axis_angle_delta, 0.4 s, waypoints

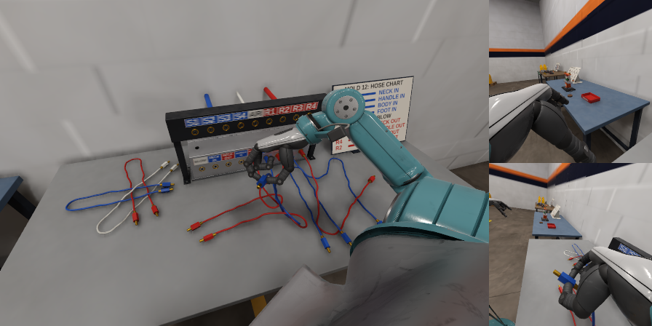R 310 -294 1108, -17 47 -86, 90 42 5, 4, tips 18 34 106, 19 59 108, 7 45 62. L 394 476 1064, 68 -21 -70, -52 -82 -25, 72, tips 15 12 123, 16 -106 124, 6 -44 74. Base. Head -42 42. Camera 106 -56 1449, 55 -50 -67, -67 -74 0

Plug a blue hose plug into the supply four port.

right position: 1.9 -1.2 1.0; rotation: 0.26 0.46 -0.85 15.8; gripper: 0.0; thumb: 0.2 2.1 -1.4; index: 0.5 -2.2 -1.7; middle: 0.0 -0.1 0.0
left position: 0.0 0.0 0.0; thumb: 0.0 0.0 0.0; index: 0.0 0.0 0.0; middle: 0.0 0.0 0.0
base: 0.0 0.1 0.0
head: 0.8 -0.2
